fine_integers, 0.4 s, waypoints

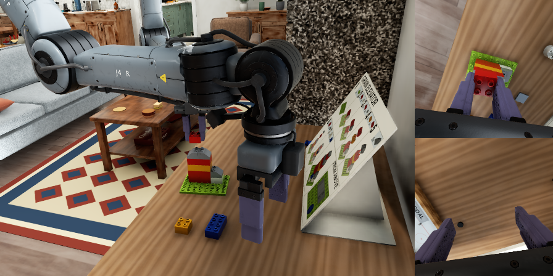R 600 -240 958, 0 0 -100, 0 100 0, 94. L 270 82 889, 0 0 -100, 91 42 0, 30. Base. Camera 743 -628 1266, -48 78 -41, 86 50 -5
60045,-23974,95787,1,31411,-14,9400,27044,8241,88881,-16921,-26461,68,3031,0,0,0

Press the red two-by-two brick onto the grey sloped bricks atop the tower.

60062,-23919,95794,0,31414,-6,9400,28740,6912,88281,-18059,-25696,68,0,-25,6,2
